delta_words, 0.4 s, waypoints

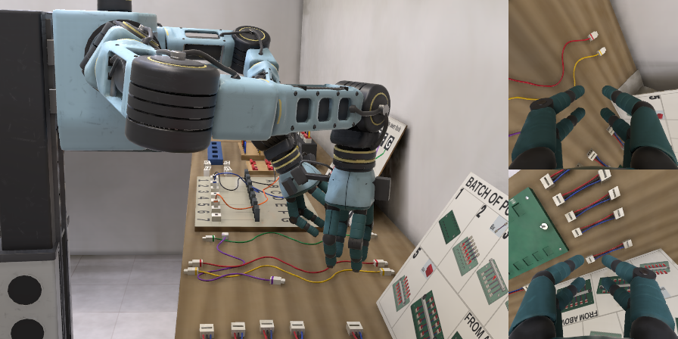R 147 326 823, 0 100 0, 35 0 94, 23, tips 19 -20 132, 19 20 131, -19 20 131, -19 -20 131. L 154 384 1142, 55 84 -6, 72 -50 -48, 23, tips 19 20 131, 19 -20 131, -19 -20 131, -19 19 131. Base. Camera 509, 1 24 97, 100 -3 0

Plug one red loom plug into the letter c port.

R left 13 up 3 near 53 tipaway 0 close 1t500499500i500501500m500500500r500500500 L right 56 down 8 away 60 tipaway 27 cw 35 tipright 4 open 1t500500500i500500500m500500500r500500500 B500500500
